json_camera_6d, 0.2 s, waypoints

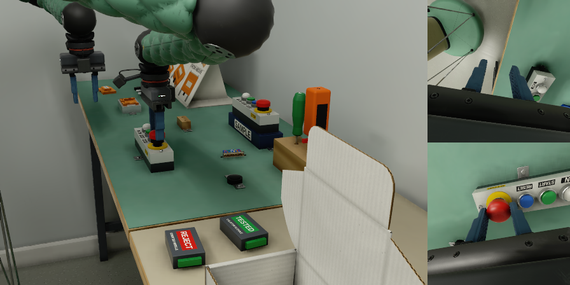R -140 -25 1279, 0 94 34, -36 -32 88, 38. L -346 -121 1399, 0 94 34, 95 -11 31, 40. Base. Camera 498, 0 -94 -34
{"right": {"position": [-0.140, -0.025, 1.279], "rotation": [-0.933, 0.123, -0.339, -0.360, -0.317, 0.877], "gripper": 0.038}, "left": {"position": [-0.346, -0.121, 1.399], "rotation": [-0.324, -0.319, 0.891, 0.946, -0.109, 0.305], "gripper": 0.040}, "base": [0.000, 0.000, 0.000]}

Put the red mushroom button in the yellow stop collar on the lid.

{"right": {"position": [-0.140, -0.020, 1.282], "rotation": [-0.933, 0.118, -0.340, -0.360, -0.316, 0.878], "gripper": 0.029}, "left": {"position": [-0.346, -0.121, 1.399], "rotation": [-0.324, -0.317, 0.891, 0.946, -0.109, 0.305], "gripper": 0.040}, "base": [0.000, 0.000, 0.000]}
